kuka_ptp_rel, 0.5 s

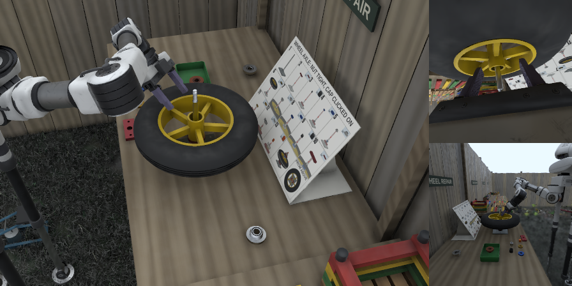R joints 39 111 -92 132 -106 100 -50, 666 82 990, 52 -39 -76, 61 79 1, 72. Torso joints 640. Base. Camera 578 -919 1823, 14 69 -71, 98 -19 1

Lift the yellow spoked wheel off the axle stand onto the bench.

PTP_REL {A1 5.87, A2 -2.29, A3 -6.32, A4 -3.49, A5 -8.30, A6 -7.34, A7 -6.56}
